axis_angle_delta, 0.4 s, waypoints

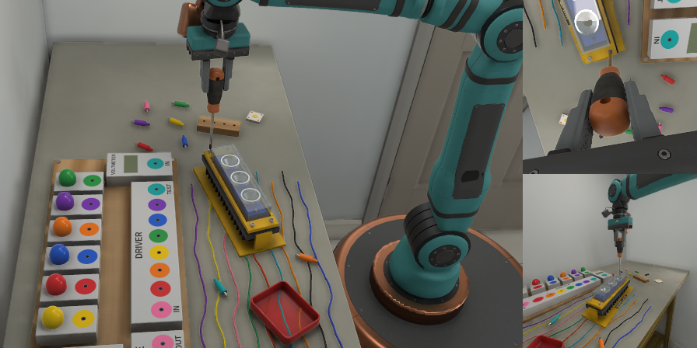R 641 -20 231, 0 0 -100, 98 19 0, 30. Camera 772 1084 971, -17 -74 -65, -99 13 10

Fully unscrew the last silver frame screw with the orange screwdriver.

position: -0.1 0.1 -0.6; rotation: 0.00 0.01 -1.00 16.7; gripper: 2.1
